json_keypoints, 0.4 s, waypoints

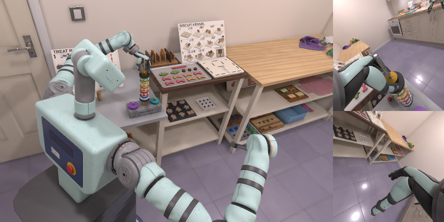R 430 -498 268, 0 0 -100, 100 0 0, 81, tips 13 -10 103, 18 89 104, 3 90 105. L 581 205 293, -23 -28 -93, -74 68 -2, 20, tips 13 -16 105, 13 -61 105, 6 -37 53. Base. Camera -212 -526 942, 62 43 -65, 62 -78 8
{"right": {"points": [430.0, -498.8, 387.8, 379.5, -498.5, 267.8, 480.1, -498.5, 267.7], "thumb": [12.6, -10.4, 103.3], "index": [17.8, 89.0, 104.3], "middle": [3.4, 89.6, 105.3]}, "left": {"points": [609.4, 238.9, 404.7, 566.4, 219.1, 292.5, 596.1, 191.8, 293.3], "thumb": [13.1, -16.2, 104.5], "index": [12.6, -61.2, 105.5], "middle": [5.7, -37.0, 52.7]}, "base": [0.0, 0.0, 0.000]}

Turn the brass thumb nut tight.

{"right": {"points": [430.0, -498.8, 387.6, 379.6, -498.7, 267.7, 480.2, -498.7, 267.6], "thumb": [12.6, -10.3, 103.3]}, "left": {"points": [579.7, 248.8, 404.9, 557.9, 206.1, 292.5, 604.3, 204.7, 293.6], "thumb": [13.1, -12.2, 104.5], "index": [12.6, -66.2, 105.5], "middle": [5.7, -36.9, 60.2]}, "base": [-0.5, 0.2, 0.000]}
